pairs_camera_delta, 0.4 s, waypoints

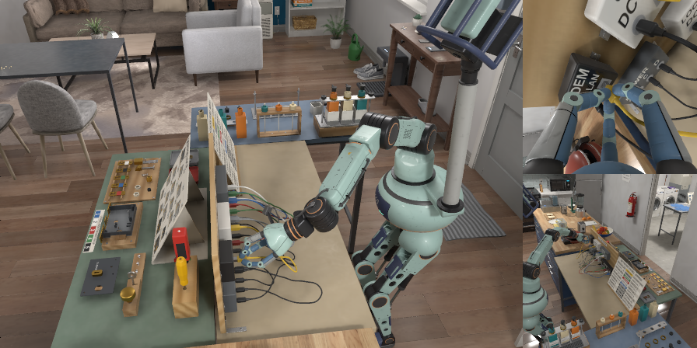R -47 234 1241, -83 50 26, 56 66 50, 7, tips 0 -7 145, 13 5 147, -12 5 146. Base. Camera 1965, -2 -82 -57

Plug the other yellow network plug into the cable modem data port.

position x=-5 y=+1 z=-1 rotation rx=+0.0 ry=+0.0 rz=+0.1 grip=-7 thumb thumb_x=+0 thumb_y=+9 thumb_z=-5 index index_x=-19 index_y=-9 index_z=-11 middle middle_x=+18 middle_y=-9 middle_z=-10 | base forward=+0 left=+0 turn_left=+0.0
